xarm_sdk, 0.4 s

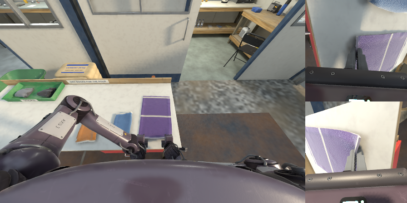R 339 -101 846, 61 0 -79, -79 1 -61, 3. L 338 74 846, 61 0 -79, 79 0 61, 3. Base. Head 0 54. Camera 128 -1 1596, 58 0 -81, 0 -100 0
right.set_servo_cartesian([338.8, -101.0, 846.4, -142.2, 0.2, -90.6])
right.set_gripper_position(21)
left.set_servo_cartesian([338.4, 74.2, 845.6, 142.3, 0.1, 89.9])
left.set_gripper_position(27)
base.move(0.0, 0.0, 0.0)
head.move(-0.1, 54.3)

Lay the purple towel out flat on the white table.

right.set_servo_cartesian([318.3, -102.3, 846.3, -142.2, 0.0, -90.1])
right.set_gripper_position(0)
left.set_servo_cartesian([317.7, 73.7, 845.7, 141.9, 0.0, 89.9])
left.set_gripper_position(42)
base.move(0.1, 0.0, 0.0)
